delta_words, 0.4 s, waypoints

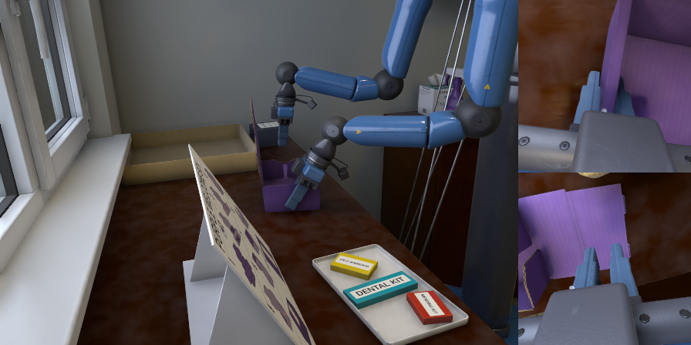R 56 409 1404, -10 99 -1, -3 1 100, 16. L 60 478 1062, -52 85 -1, -2 0 100, 13. Base. Camera 503, -2 34 94, 100 5 0

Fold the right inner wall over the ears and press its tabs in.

R left 12 down 53 away 51 tipaway 1 tipright 5 L left 2 down 5 tipleft 1 close 13 B500500500
